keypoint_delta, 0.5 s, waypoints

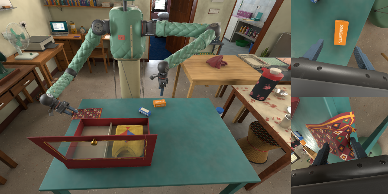R -542 804 764, 72 70 4, -70 71 9, 55. L 142 652 887, 0 100 0, -5 0 100, 80. Base. Camera 813, 2 63 78, 100 -3 0

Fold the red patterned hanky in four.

R492498501481519505519481499 L500500500499500500500500500 B500500500
